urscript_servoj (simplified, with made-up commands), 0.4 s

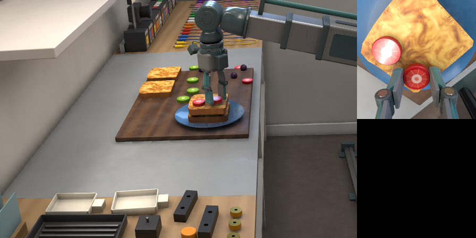R joints 3 104 72 77 0 -104 42, 641 -29 941, 0 0 -100, -71 -71 0, 33. Torso joints 535. Base. Camera 446 1508 1538, 18 -90 -39, -98 -15 -10
servoj([0.0489, 1.8087, 0.072, 0.077, -0.0028, -1.8102, 0.7342])
rq_move(166)
set_torso([0.535])
set_base([0.000, 0.000, 0.0000])

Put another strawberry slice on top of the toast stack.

servoj([0.0494, 1.7967, 0.071, 0.076, 0.0016, -1.7973, 0.7344])
rq_move(168)
set_base([0.000, 0.000, 0.0001])
